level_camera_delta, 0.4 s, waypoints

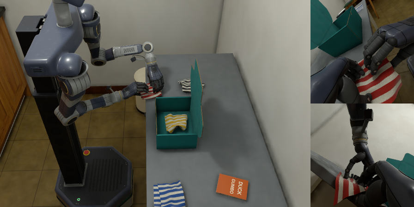R -72 1227 1396, 79 53 31, 49 -85 19, 28, tips 15 26 124, 21 68 125, 4 70 125, -13 67 122, -28 69 109. L -19 1227 1423, 1 100 -3, -34 3 94, 47, tips 15 -16 124, 21 -77 125, 4 -78 125, -13 -78 122, -28 -80 109. Base. Camera 2044, 0 69 72, 100 0 0

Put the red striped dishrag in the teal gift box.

R500500500500500500494t500502500i500498500m500498500r500495500l500496500 L500501500500500500501t501501501i500502500m500500500r500501500l500500500 B500500500
